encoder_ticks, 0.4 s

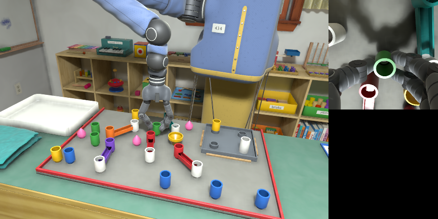R joints 107 35 -120 124 -66 1 55, 613 -152 65, 0 0 -100, -50 86 0, 22, tips 0 -23 176, 15 21 178, -15 22 177. Torso joints 632. Base. Camera 1354 229 548, -81 -38 -44, -44 90 3
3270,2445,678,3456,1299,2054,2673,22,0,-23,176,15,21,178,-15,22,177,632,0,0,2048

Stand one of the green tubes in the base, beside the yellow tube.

3315,2414,722,3490,1277,2111,2744,7,0,-3,167,15,5,172,-15,6,172,632,0,0,2048
